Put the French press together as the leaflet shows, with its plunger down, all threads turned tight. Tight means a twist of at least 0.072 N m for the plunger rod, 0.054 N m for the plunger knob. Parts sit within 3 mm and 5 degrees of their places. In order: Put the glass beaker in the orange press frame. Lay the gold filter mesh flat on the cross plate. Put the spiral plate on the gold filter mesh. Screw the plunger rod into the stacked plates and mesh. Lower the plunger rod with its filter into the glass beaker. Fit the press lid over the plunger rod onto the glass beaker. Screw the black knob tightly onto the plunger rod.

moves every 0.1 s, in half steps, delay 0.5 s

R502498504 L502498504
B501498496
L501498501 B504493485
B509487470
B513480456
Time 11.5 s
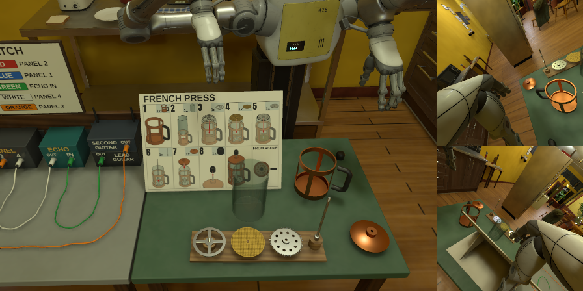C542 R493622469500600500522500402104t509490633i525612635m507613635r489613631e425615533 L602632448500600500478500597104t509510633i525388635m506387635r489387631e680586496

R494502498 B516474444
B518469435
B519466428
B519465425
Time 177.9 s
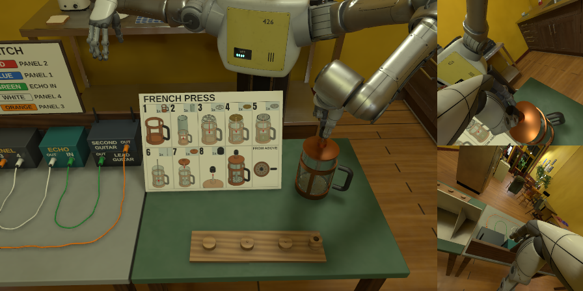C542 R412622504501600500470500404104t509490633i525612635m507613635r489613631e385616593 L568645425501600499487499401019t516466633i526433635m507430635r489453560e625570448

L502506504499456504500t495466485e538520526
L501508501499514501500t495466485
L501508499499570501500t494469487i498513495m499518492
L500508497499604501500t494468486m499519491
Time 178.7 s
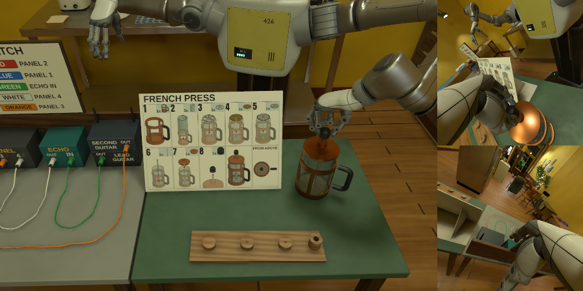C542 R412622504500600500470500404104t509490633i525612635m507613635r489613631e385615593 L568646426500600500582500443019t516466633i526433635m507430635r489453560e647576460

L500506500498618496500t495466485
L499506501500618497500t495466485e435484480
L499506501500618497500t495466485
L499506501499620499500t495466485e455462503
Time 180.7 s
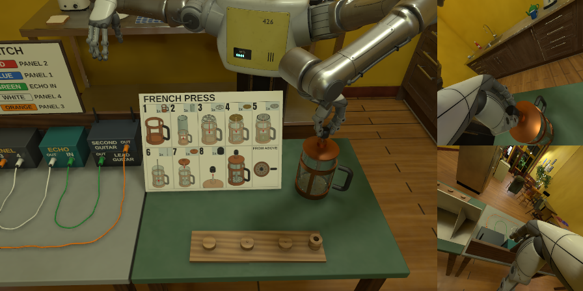C542 R412622504501600500470500404104t509490633i525612635m507613635r489613631e385615593 L567645425500600499419500442019t516467633i526433635m507430634r489453560e616568446

L505498507499388501500t495466485
L503498505497388503500t495465485e583502560
L502496504499388504500t495465485e586510566
L502500504499412504500t495465485i498514495
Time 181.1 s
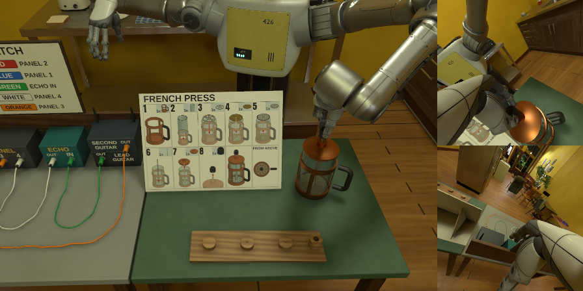C542 R412622504501600500470500404104t509490633i525612635m507613635r489613631e385616593 L568645425501600499497499400019t516467633i525433635m506430634r489453560e629573449

L503508503499456504500t495465485
L501510501499514501500t495465485
L500508500497570500500t495465485
L501508499499604499500t495465485
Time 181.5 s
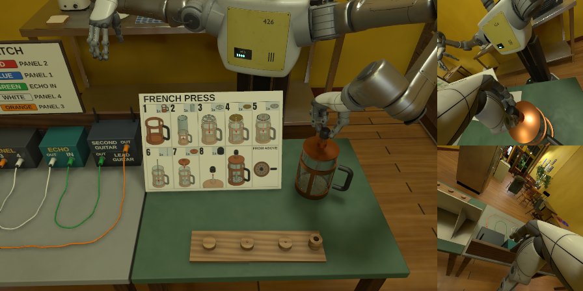C542 R412622504501600500470501404104t509490633i525612635m507613635r489613631e385615593 L568645425501600500571499430019t516467634i525433635m508430634r489453560e647574461

L501508499500616500500t495465485
L501508499499620499500t495465485i497513495
L500508500499620499500t495465485e408492447
L499508499500620497500t495465485e408480462
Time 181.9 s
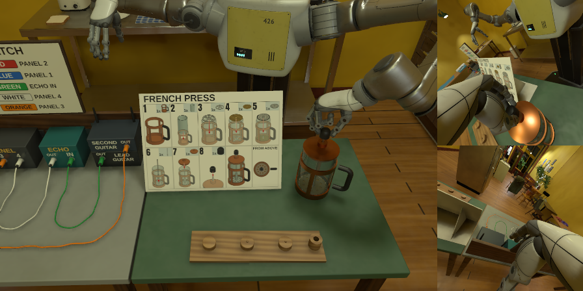C542 R412622504500600500470500404104t509490633i525612635m507613635r489613631e385615594 L568646426500600500582500443019t516467634i526434635m508430634r489453560e647575460

L499506499500618497500t495465485e419480471
L500506500500618497500t495465485
L500508500499618499500t495465485
L499508501499620499500t495465485e460472500
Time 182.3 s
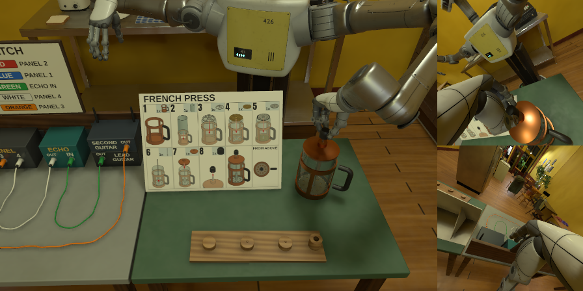C542 R412622504500600500470500404104t509490633i525612635m507613635r489613631e385615593 L568646425499600499514499401019t516467634i526434634m508430634r489453560e631575449

L499506501497620497500t495465485e464452514
L500506503498618496500t495465485
L500506503500618497500t495465485e506470521
L501506501500594500500t495465485
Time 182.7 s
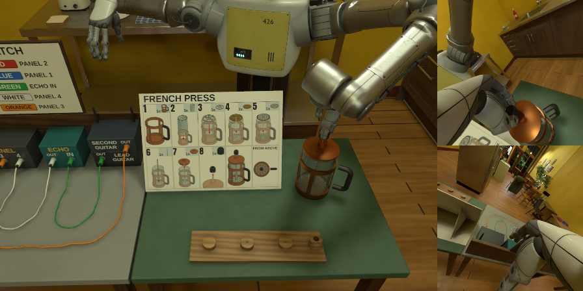C542 R412622504501600500470500404104t509490633i525612635m507613635r489613631e385615593 L568646425499600500444499417019t516467634i526434634m508430634r489453560e620572445

L503506503500550500500t495465485m498519492
Lt495465485
Lt495465485
Lt495465485
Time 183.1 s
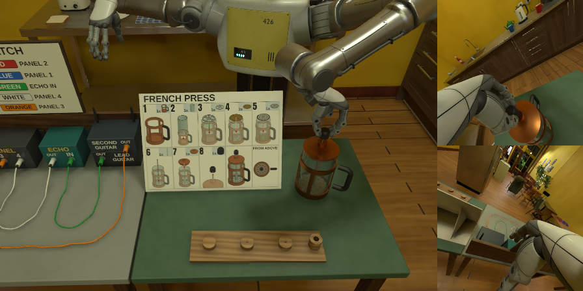C542 R412622504501600500470501404104t509490633i525612635m507613635r489613631e385615593 L567646425500600499400500497019t516467633i526434634m508430634r489453560e616563449

L503502503500496500500t495465485
L504496501500488500500t495465485
L503492500500462500500t495465484
L503492500500424500500t494468486i498511496m498518492
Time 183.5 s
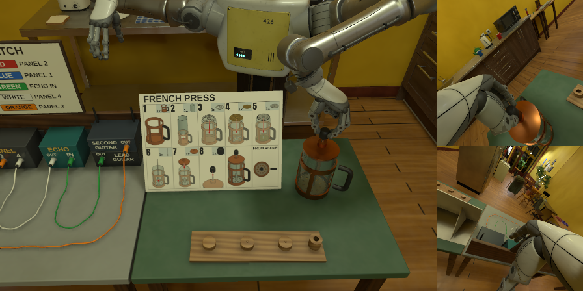C542 R412622504501600500470500404104t509490633i525612635m507613635r489613631e385615593 L567646425499600499404500528019t516467633i526434634m508430634r489453560e618562450

L504496501500398500500t493474490i499508497m499515494e478518480
L506498500500390500500t494471488i498510497m499517493
L507498501500388503500t495467486i498513496m499519492
L507498501500388503500t495466485i497514495m499519491e521524494
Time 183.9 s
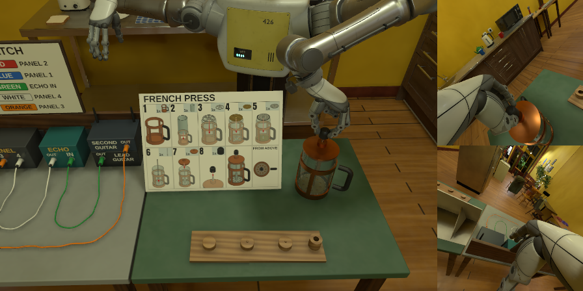C542 R412622504501600500470501404104t509490633i525612635m507613635r489613631e385615593 L567646425500600499402500521019t516467634i526434634m508430634r489453560e617562450

L507498501500388503500t495466485
L506498502500388503500t495466485
L504498504500388503500t495466485e558516516
L504498504500388503500t495466485i497513495
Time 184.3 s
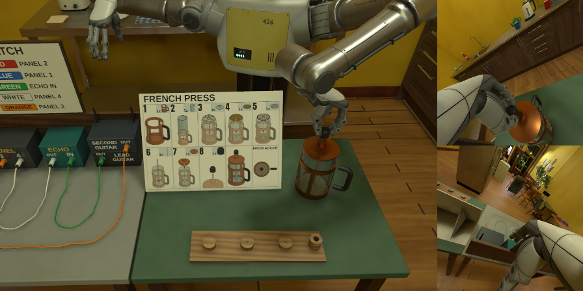C542 R412622504501600500470500404104t509490633i525612635m507613635r489613631e385615593 L567645425500600499409500460019t516467633i526433635m507430634r489453560e614565447

L504498504500388503500t495466485
L506498505500388503500t495466485e591522546
L506496505497388503500t495466485
L504496504497388503500t495466485
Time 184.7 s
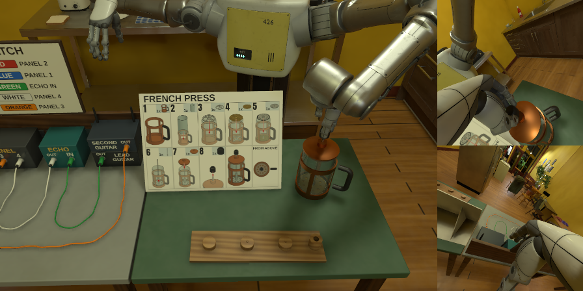C542 R412622504501600500470500404104t509490633i525612635m507613635r489613631e385616593 L568645425500600499477499403019t516466633i526434635m508430634r489453560e625571448

L502500504499412504500t495466485
L502508504499456504500t495466485e536518526
L500510503499514501500t495466485e496518486
L500506500497570500500t495468487i497511496m498518492e455510452
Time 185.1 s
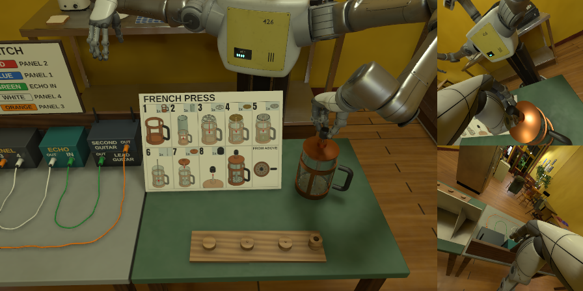C542 R412622504501600500470501404104t509490633i525612635m507613635r489613631e385615593 L568645425501600500555499417019t516466633i526434635m508430634r489453560e642574458

L500506497499604499500t495467486i497512496
L500506497499616499500t496465485m498519492
L500506500499620499500t496466485i498513495m498519491e408498438
L500506500499620499500t496466485
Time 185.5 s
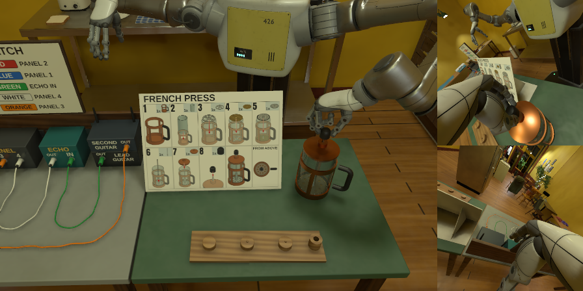C542 R412622504500600500470500404104t509490633i525612635m507613635r489613631e385615593 L568646426500600500588500453018t516467633i526434634m508430634r489453560e651575464

L500506500500620497500t496466485e411484459
L500506500500618497500t496466485
L499506501500618497500t496465485i497512496e432480480
L499506501500618497500t495466485
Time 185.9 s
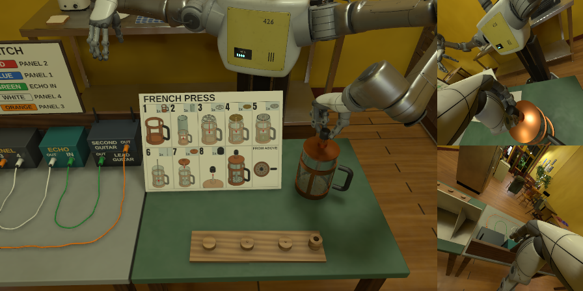C542 R412622504500600500470501404104t509490633i525612635m507613635r489613631e385615593 L568646425499600499535499406018t516466633i526433635m507430634r489453560e635576451

L499506501497618497500t495466485e455462503
L500506503499618499500t495466485i497513495e467454513
L500506503500620497500t495466485
L500506503500620497500t495466485
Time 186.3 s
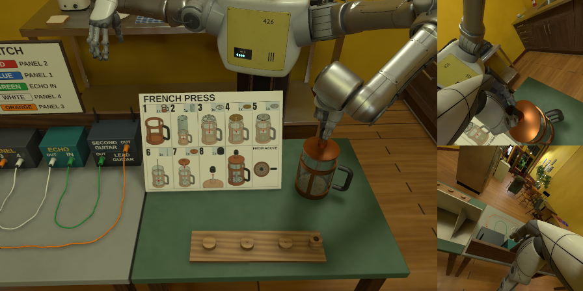C542 R412622504501600500470500404104t509490633i525612635m507613635r489613631e385615593 L568646425499600499453499412018t516466633i527434634m506431634r489453560e621573445

L500502503499588499500t495466485m500519492e515482516
L503494503499534499500t495466485i498514495
L504492501500476500500t495466485
L503494500500426500500t494469487i498512496m500518492
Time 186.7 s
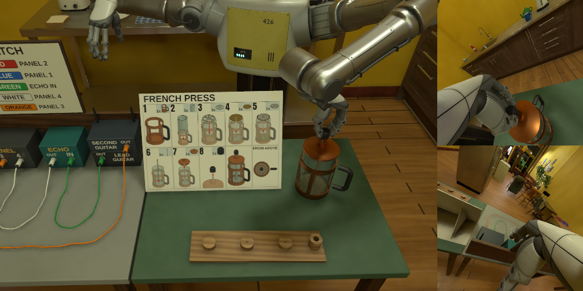C542 R412622504501600500470501404104t509490633i525612635m507613635r489613631e385615593 L567646425499600499406499466018t516466633i526434634m506431634r489453560e615566446

L503496500500398500500t492475490i498509497m500515494e480520480
L504498501500390500500t493471488i497511496m499517493
L506498502500388503500t494467486i497513496m499518492e506522490
L509498502500388503500t495466485i497514495m499519491
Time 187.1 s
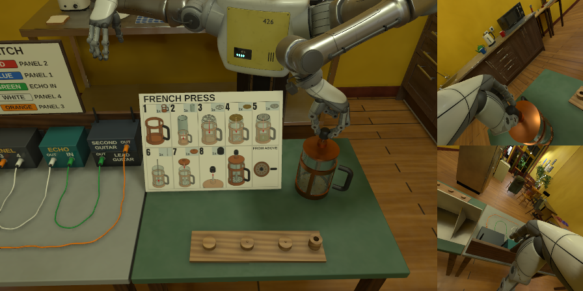C542 R412622504501600500470500404104t509490633i525612635m507613635r489613631e385615593 L567646425500600499403500523018t516466633i526433634m506430634r489453560e617562450

L507496501500388503500t495466485
L506498502500388503500t495466485
L506500502500388503500t495466485
L507498504500388503500t495466485
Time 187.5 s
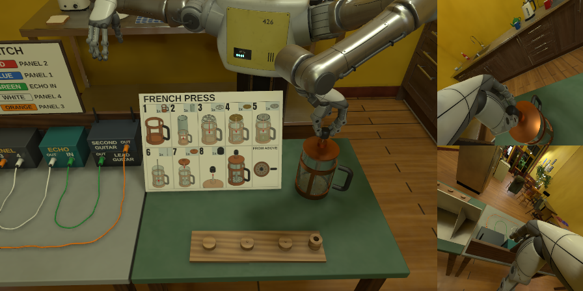C542 R412622504501600500470501404104t509490633i525612635m507613635r489613631e385615593 L567645425501600499413500451019t516466633i526433634m507430634r489453560e615567446

L504498504500388503500t494466485
L503496505500388503500t494466485
L503498505497388503500t494466485e583500560
L503498505497388503500t494466485e588510567
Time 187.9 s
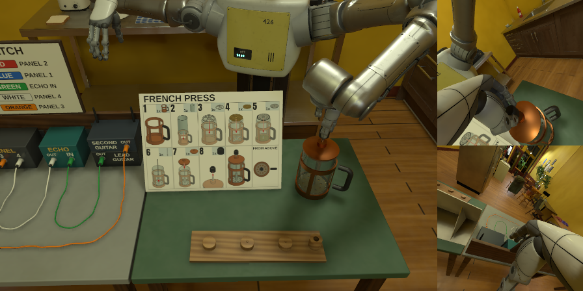C542 R412622504501600500470500404104t509490633i525612635m507613635r489613631e385616593 L568645425500600499477499403018t516466633i526433635m507430634r489453560e625572448

L502500504499412504500t494466485
L503506503499456504500t494466485
L501508501499512501500t494466485
L500508500497568500500t493469487i498512496m499518493
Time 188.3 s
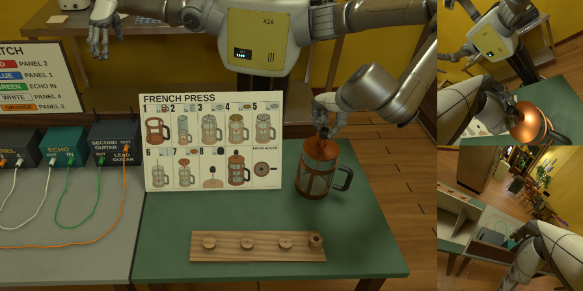C542 R412622504501600500470501404104t509490633i525612635m507613635r489613631e385616593 L568645425501600500546500411018t516466633i526433635m507430634r489453560e638574454

L500506497499604499500t494468486i497513495m499518492
L500506497500618500500t494466485m499519492
L500506500500620500500t494466485e408498438
L500506500499618499500t494466485
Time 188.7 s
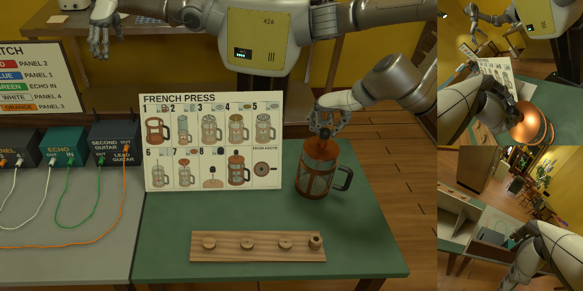C542 R412621504500600500470500404104t509490633i525612635m507613635r489613631e385615593 L568646426500600500588500453018t516466633i526434635m507430634r489453560e651575464

L500506500498618496500t494466485e410482460
L499506499498618496500t494466485
L497506500500618497500t494466485e432480480
L499506501500620497500t494466485
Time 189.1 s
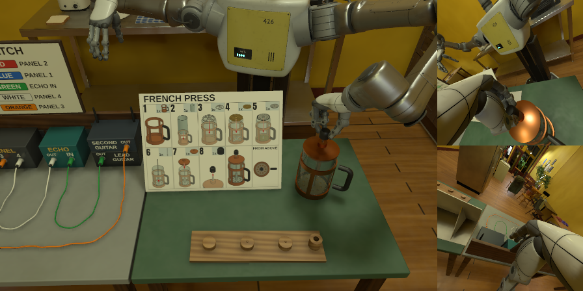C542 R412622504500600500470500404104t509490633i525612635m507613635r489613631e385615593 L568646425499600500535500406018t516466633i526434634m508430634r489453560e635576451

L500506500499620499500t494466485e460472500
L499506501499618499500t494466485e470456513
L500506503499618499500t494466485
L500506503499618499500t494466485e506470521
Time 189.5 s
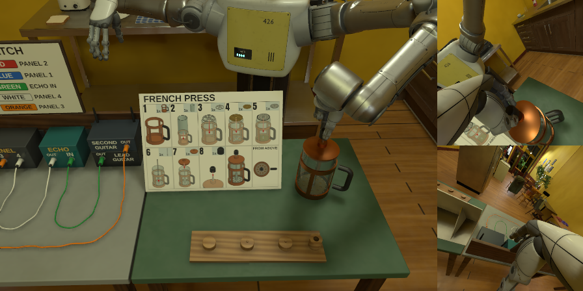C542 R412622504500600500470500404104t509490633i525612635m507613635r489613631e385615593 L568646425499600499463499407018t516466633i526433634m508430634r489453560e623573446

L501506501499594499500t494466485
L501506501500550497500t494466485
Lt494466485
Lt494466485
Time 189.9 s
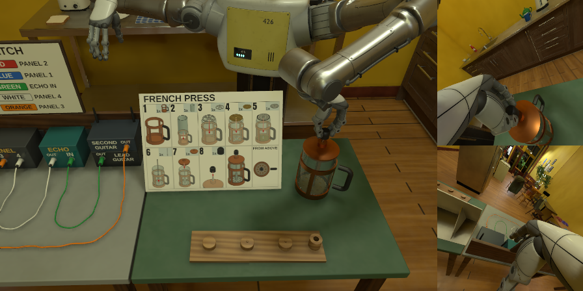C542 R412622504501600500470501404104t509490633i525612635m507613635r489613631e385615593 L567646425499600499406499466018t516466633i526433634m508430634r489453560e615567446

Lt494466485
L504502501500496500500t494466485
L504494501499486501500t494466485
L504492501499460501500t494466485
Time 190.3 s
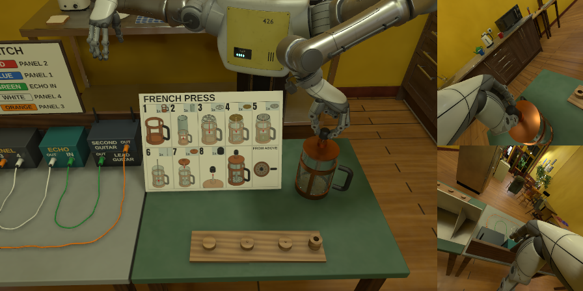C542 R412622504501600500470500404104t509490633i525612635m507613635r489613631e385615593 L567646425500600499404500527019t516466633i526433634m508430634r489453560e618562450

L504492501501424501500t493469487i498512496m498518492
L504496501501400501500t492475490i499509497m498515493e479518481
L506498500500390500500t493471488i498511496m498517492
L504498501500388500500t494468486i497512495m499519491
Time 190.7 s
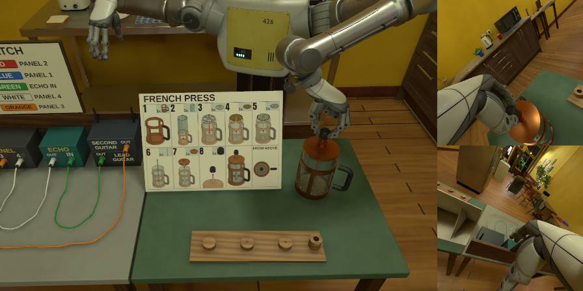C542 R412622504501600500470500404104t509490633i525612635m507613635r489613631e385615593 L567646425500600499404500527019t516466633i526433634m508430635r489453560e617562450

L506498502500388503500t494466485i497513495m500520491e521524494
L509498502500388503500t494466485
L506496502500388503500t494466485
L506498502500390503500t494466485e558516516
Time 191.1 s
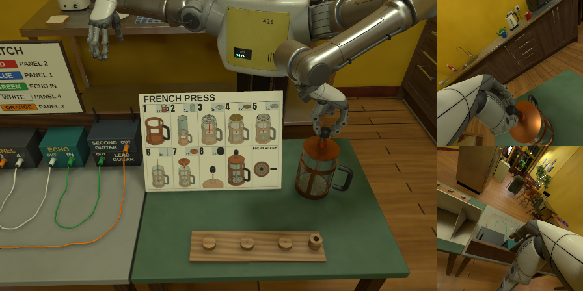C542 R412622504501600500470500404104t509490633i525612635m507613635r489613631e385615593 L567645425500600499405500469019t516466633i527433634m506430634r489453560e614565447

L506498502500388503500t494466485
L504498504500388503500t494466485
L506498505500388503500t494466485e591522546
L503498505497388503500t494466485
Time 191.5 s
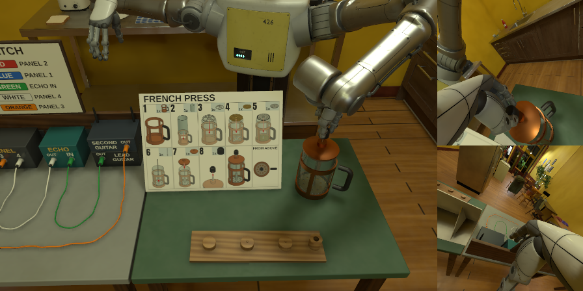C542 R412622504501600500470500404104t509490633i525612635m507613635r489613631e385616593 L568645425501600499458499409019t516466633i526434634m508430634r489453560e622570447

L503496505497388503500t494466485
L502500504499412504500t494466485
L502506504499456504500t494466485e536516526
L501510501499514501500t494466485
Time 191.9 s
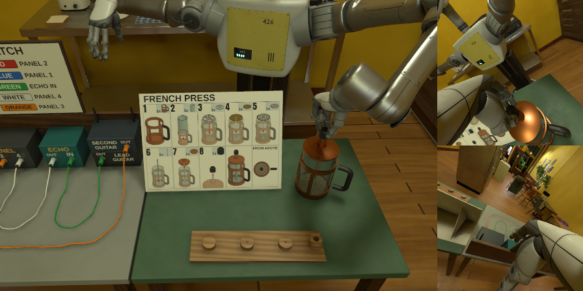C542 R412622504501600500470500404104t509490633i525612635m507613635r489613631e385615593 L568645425501600500537500407019t516466633i526434634m508430635r489453560e637573454

L500506500497570500500t494466485
L500506497499604499500t494466485
L500506497500616500500t494466485
L500506500501618499500t494466485
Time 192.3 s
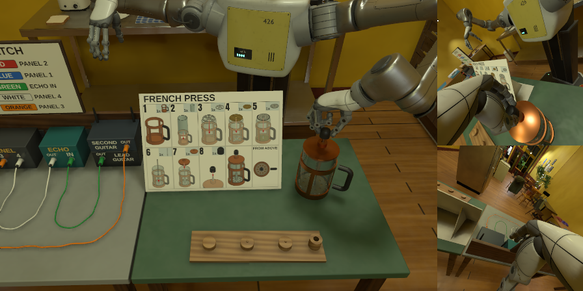C542 R412622504501600500470500404104t509490633i525612635m507613635r489613631e385615593 L568646426501600500586499449019t516466633i526434634m508430635r489453560e650574464

L500506500500618497500t494466485e408492447
L500506500497618497500t495466485e410480460
L499506501499618499500t495466485
L499506501500620497500t495466485
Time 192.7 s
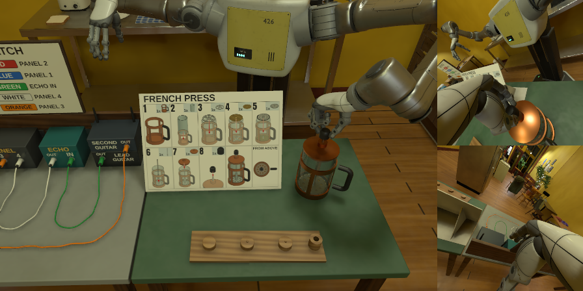C542 R412622504500600500470500404104t509490633i525612635m507613635r489613631e385615593 L568646425500600499554499416018t516466633i526434634m508430634r489453560e639577454

L500506500500620497500t495466485i497512496e446480489
L500506500497618497500t495466485e455462503
L500506503497618497500t495466485e467454513
L500506503500618497500t495466485
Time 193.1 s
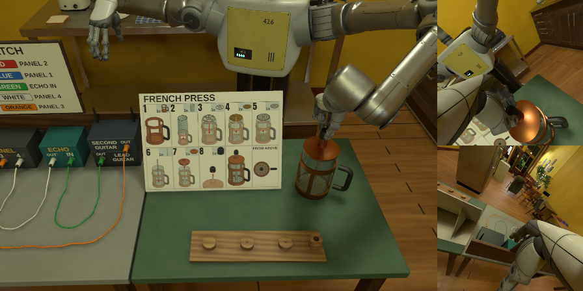C542 R412622504500600500470500404104t509490633i525612635m507613635r489613631e385615593 L568646425499600499473499404018t516466633i526434634m508430634r489453560e623574446

L500504503500618497500t495466485i498513496e507472519
L503502503499588499500t495466485
L503494503499536499500t495466486
L503492500500476500500t495466485i497512496
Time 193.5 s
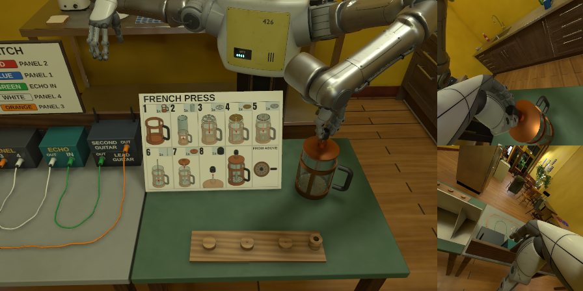C542 R412622504501600500470501404104t509490633i525612635m507613635r489613631e385615593 L567646425499600499415499447019t516466633i526434634m508430634r489453560e617569445

L503494500500426500500t494469487i497510496m497519491
L503496500500398500500t493475491i498507498m498516493e480518480
L504498501501390501500t494471489i498510497m498518492
L506498502500388503500t494468486i498512496m499519491
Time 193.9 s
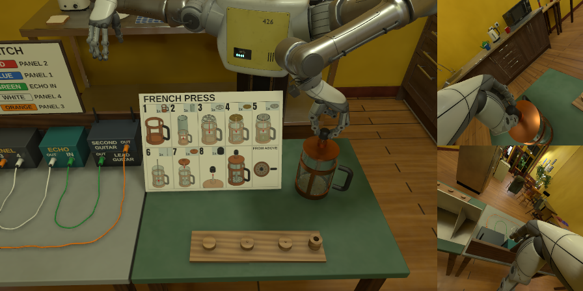C542 R412622504501600500470501404104t509490633i525612635m507613635r489613631e385615593 L567646425499600499402500520018t516466633i527434634m508430634r489453560e617563449

L509498502500388503500t495466485i497513495m499520490e521524494
L507498501501390501500t495465485i497514495m500522490e531518504
L506498502500388503500t495465485
L506498502499388501500t495465484
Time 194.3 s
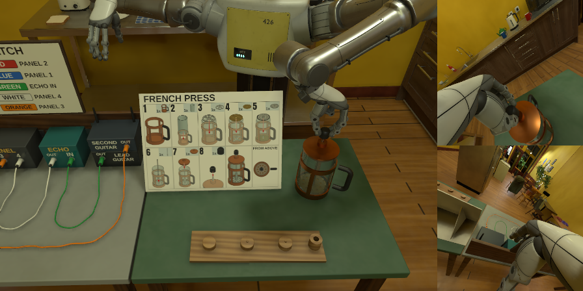C542 R412622504501600500470501404104t509490633i525612635m507613635r489613631e385615593 L567645425500600499402500478019t516466633i526433635m506430635r489453560e615565447

L506496502500388503500t495464484m497521490
L506498505500388503500t495464484
L506498505499388504500t495464484
L503498505499388504500t495464485m498522490
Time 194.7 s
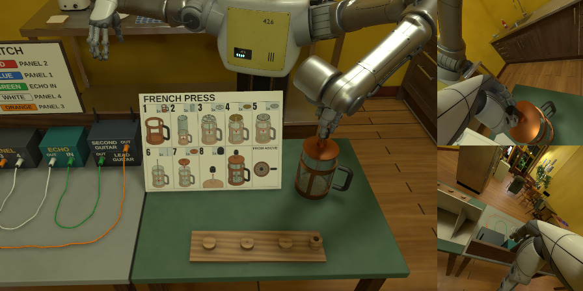C542 R412622504501600500470500404104t509490633i525612635m507613635r489613631e385616593 L568645425501600499458500409018t516466633i526434635m508430635r489453560e622570447

L503498505499388504500t495464485
L502500504500412503500t495464484e568514553
L502506504499456501500t495464484
L501508501499514501500t495465484
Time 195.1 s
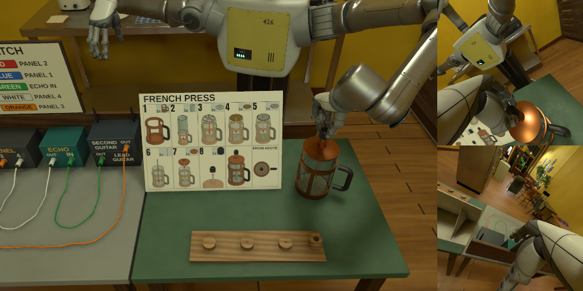C542 R412622504501600500470500404104t509490633i525612635m507613635r489613631e385616593 L568645425501600500528499404018t516466633i527434635m508430635r489453560e633573452

L500506500499568501500t495465484
L500506497499602501500t495465484
L500506497499614499500t495465484
L500506500499618499500t495465484e407496439
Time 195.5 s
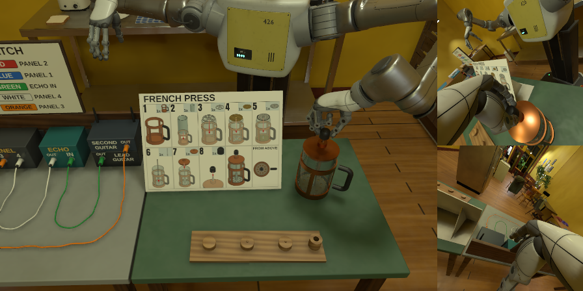C542 R412621504500600500470500404104t509490633i525612635m507613635r489613631e385615594 L568646426501600500588500452018t516466634i526434635m506430635r489453560e651575464

L500506500499618499500t495465485
L500506500500618497500t495465485e410482460
L497506500498618496500t495465485
L499506501498618496500t495465484
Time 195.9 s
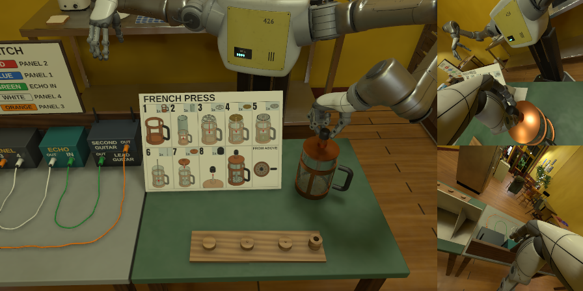C542 R412622504500600500470500404104t509490633i525612635m507613635r489613631e385615593 L568646425499600500555500416018t516466633i526434635m506430635r489453560e640577454

L499506501500616497500t495465484e447482488
L500508500500610497500t495465485
L500510503499598499500t495465485e473480500
L500512503499590499500t495465485i497514495e478466510
